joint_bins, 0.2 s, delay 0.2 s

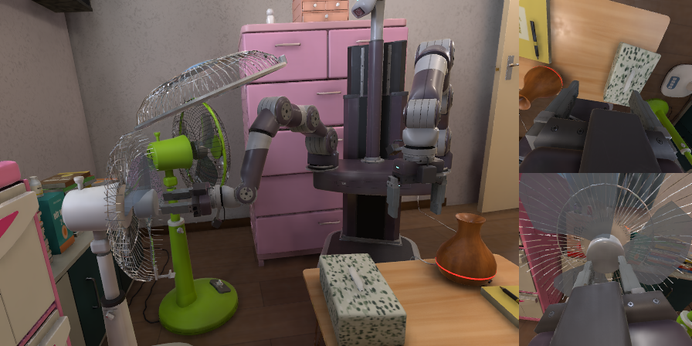R joints 21 53 12 88 44 -69 -40, 581 -541 647, 48 -88 0, -82 -45 36, 46. L joints -13 27 7 92 0 54 36, 480 94 637, 0 0 -100, 40 -92 0, 94. Torso joints 316. Camera 1224 -7 917, -90 -35 -25, -35 94 -6

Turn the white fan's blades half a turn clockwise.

129 129 128 127 128 129 127 124 128 128 128 128 128 128 128 255 128
